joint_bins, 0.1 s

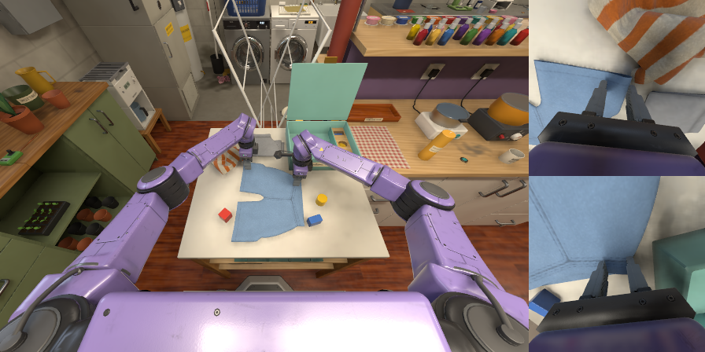R joints 67 32 101 85 38 105 -68, 543 -136 27, 0 0 -100, 100 -7 0, 35. L joints 72 6 104 44 37 102 91, 631 71 27, 0 0 -100, 100 -7 0, 36. Torso joints 806. Base. Head 0 55. Camera 122 0 652, 57 0 -82, 0 -100 0

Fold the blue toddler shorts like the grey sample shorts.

127 128 128 127 128 126 128 95 127 127 128 126 128 126 128 98 128 128 128 128 128 128
